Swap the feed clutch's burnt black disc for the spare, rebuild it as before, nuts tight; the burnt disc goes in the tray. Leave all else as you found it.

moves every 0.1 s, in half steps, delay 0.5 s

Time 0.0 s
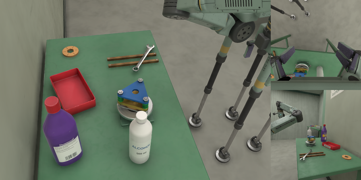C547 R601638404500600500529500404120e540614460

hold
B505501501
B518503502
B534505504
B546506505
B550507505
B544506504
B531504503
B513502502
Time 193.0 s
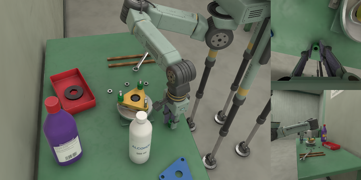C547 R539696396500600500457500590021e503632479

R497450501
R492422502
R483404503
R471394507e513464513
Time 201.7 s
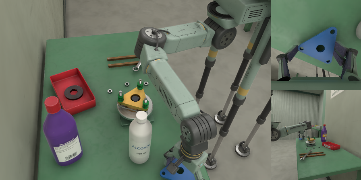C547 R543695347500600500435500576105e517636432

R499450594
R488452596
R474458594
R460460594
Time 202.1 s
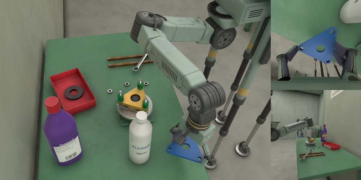C547 R548681362499600499435500576105e513627443

R447466585
R432470577
R422476568e492518579
R413480559
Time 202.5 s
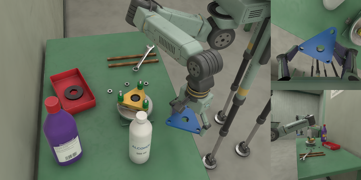C547 R547671381500600499435500576105e509622460

R406488549
R401494539
R406506528
R424518516e504502527
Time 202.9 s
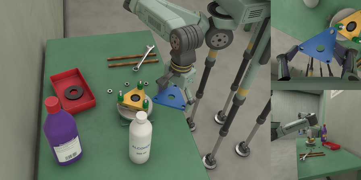C547 R535665398500600499435500576105e507622480

R448522508e508488520
R478514504e507488512
R494508501e502496504
Re500498500
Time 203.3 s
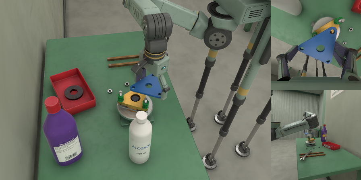C547 R516663408500600500435500576105e506626494

hold
hold
hold
R500500500
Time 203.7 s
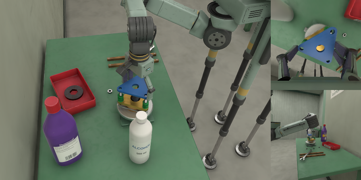C547 R507667410500600500435500576105e507626498

R502504501
R502508501
R500512500
R500518500
R500524500
R500518500
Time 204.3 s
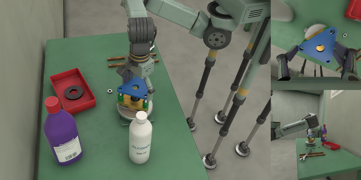C547 R507667410500600500435500576105e507626498

R500510500
R500504500
hold
hold
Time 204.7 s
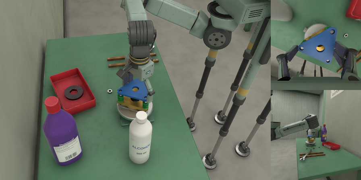C547 R507670410500600500435500576105e506627498

hold
hold
hold
hold
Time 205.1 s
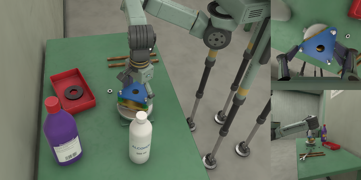C547 R507673410500600500435500576105e506628499

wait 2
R500500500500500500512
hold
R500498500
R500494500
R500480500
R497466505500496500500
R481452521500478500500
R460446541500456500500
R438460562500430500500
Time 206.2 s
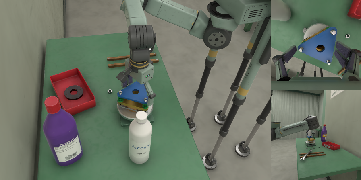C547 R507673410500600500435500576117e506628499

R426482576500408500500
R425514577500396500500e516512562
R427540574500392500500e524500565
R440568563502394501500e521506558
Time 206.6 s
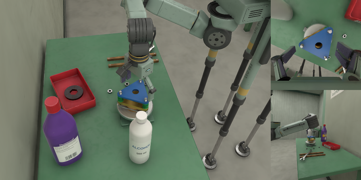C547 R506667411500600500430500572117e507626499

R453588548502394501500e514518546
R469600532502394501500e506532533
R480602522500398500500e499554526
R490584510500416500500
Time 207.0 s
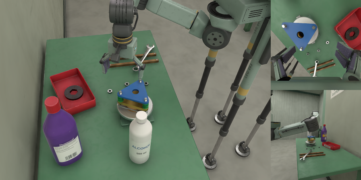C547 R492663425500600499402500520117e508631510

R495562504499438502500
R500530500499466502500
hold
hold
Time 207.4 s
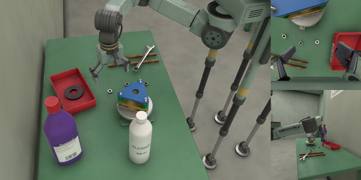C547 R481680436500600500416500446117e511634520

hold
hold
hold
hold
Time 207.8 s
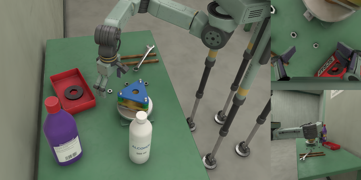C547 R480693438500600500449500414117e511643522

R500504500500500500460
R500506500500500500460
R500510500500500500460
R500512500500498500460
R500512500500498500460
R500510500500500500460
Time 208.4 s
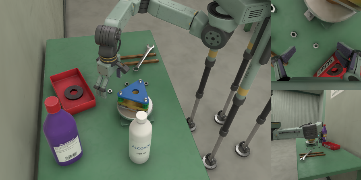C547 R480693438500600500450500414117e511643522

R500510500500500500460
R500508500500500500460
R500508500500498500460
R500508500
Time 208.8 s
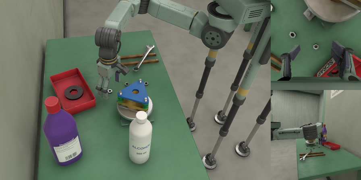C547 R480695438500600500451500413090e510644522

hold
hold
hold
hold
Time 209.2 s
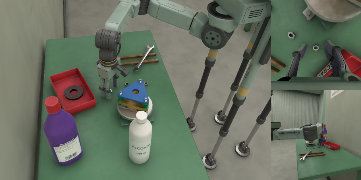C547 R480697438500600500451500413054e510645522

R500500500500500500485
hold
hold
hold
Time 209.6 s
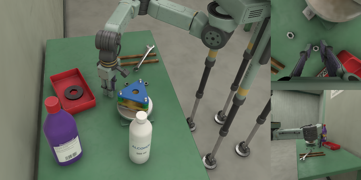C547 R480698438500600500451500413027e510646522

hold
hold
hold
R500496500
R500490500500498500500
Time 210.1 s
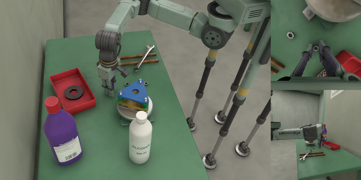C547 R480698438500600500451500413018e510646522

R499468497500482500500
R501446496500460500500
R504424491500434500500e500460486
R507412486500416500500e504440481
R513404475500406500500e500440471
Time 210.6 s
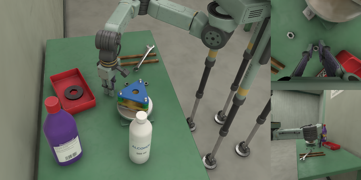C547 R480698438500600500451500413017e510646522

R516408462500402500500e502434462
R522420450501404498500e495448451
R527430439500406500500e487470440
R533446428500404500500e480490430
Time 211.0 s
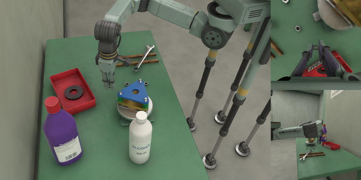C547 R481686436500600500484500401017e510641521

R535466424500408500500e479498428
R532494432500424500500
R523516448500444500500
R511522474500470500500
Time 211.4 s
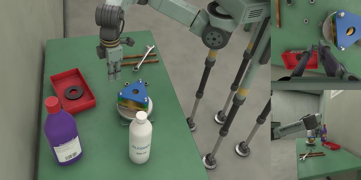C547 R485667428500600500551500414017e510628513

R504514491
R500506500
hold
R500502500500500500500
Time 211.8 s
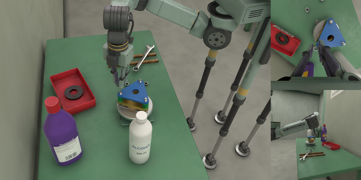C547 R491662413500600500591500458017e506627499

R500500500
hold
R500502500
R500506500
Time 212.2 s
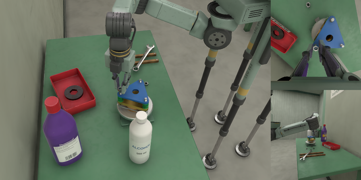C547 R492664411500600500594500466017e505629496

R500512500
R500512500
R500512500
R500510500
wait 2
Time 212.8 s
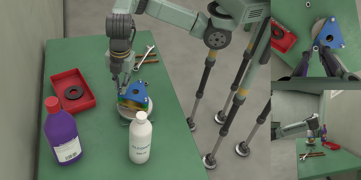C547 R492665411500600500594500466017e505630496

R502504501500526500500
R503504499500556500500
R504504498500584500500
R504504498500604500500
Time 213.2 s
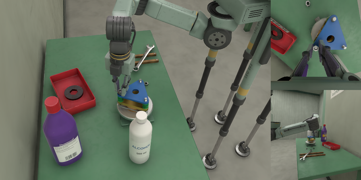C547 R492667411500600500594500466017e505631497

R503504495500612500500
R503502495500616500500
R502502494500614500500
R501502496500614500500
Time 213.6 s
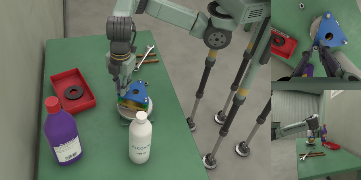C547 R492667411500600500582500443017e505629497

R499502494500612500500e505488496
R499502494500612500500e501498496
R498502496500612500500e496506495
R496502495500614500500
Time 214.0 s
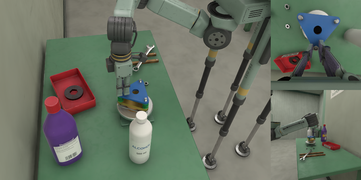C547 R493667410500600500516500401017e507624498

R495502497500614500500e497506498
R495502497500614500500
R496502499500614500500e498504499
R496502499500612500500e499504502
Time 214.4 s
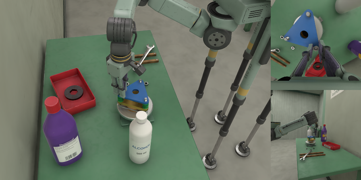C547 R493667409500600500440500420017e509620497

R494502501500612500500e500500500
R496502502500612500500e499502502
R496502502500612500500
R497502505500612500500e498506503
